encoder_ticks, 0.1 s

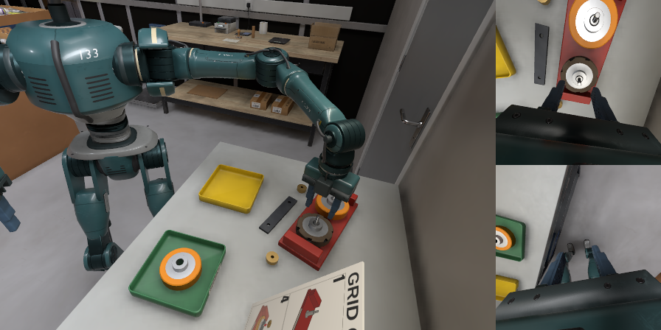R joints 115 26 -112 98 -69 77 -115, 454 -88 206, 0 -1 -100, 0 -100 1, 51. L joints 102 68 -114 63 -80 81 120, 472 565 123, -1 0 -100, 80 60 -1, 50. Torso joints 433. Base. Camera 837 263 583, -76 22 -61, 25 97 4
3361,2339,770,3163,1266,2928,745,51,3204,2821,754,2763,1134,2971,3416,50,433,0,0,2048

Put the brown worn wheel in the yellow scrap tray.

3361,2339,770,3162,1266,2927,745,51,3194,2815,753,2753,1136,2960,3413,50,433,0,0,2048
